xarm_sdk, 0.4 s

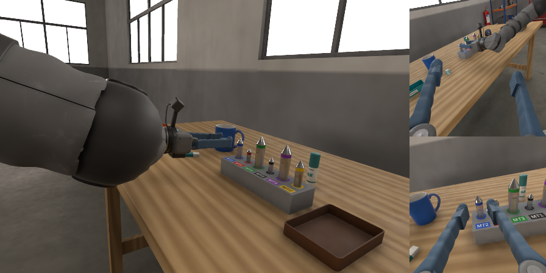R 737 2 108, 99 -8 -10, -8 -100 0, 34. L 352 332 203, 62 -77 -13, -75 -55 -37, 124. Camera 325 -519 286, 54 80 -25, 83 -55 5
right.set_servo_cartesian([737.2, 1.7, 108.3, 179.6, -84.0, -4.3])
right.set_gripper_position(232)
left.set_servo_cartesian([351.8, 331.6, 202.7, -109.3, -67.1, -123.2])
left.set_gripper_position(850)

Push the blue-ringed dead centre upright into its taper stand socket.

right.set_servo_cartesian([690.8, 6.1, 156.6, 179.1, -84.2, -4.1])
left.set_servo_cartesian([351.8, 331.5, 202.7, -109.4, -67.1, -123.1])
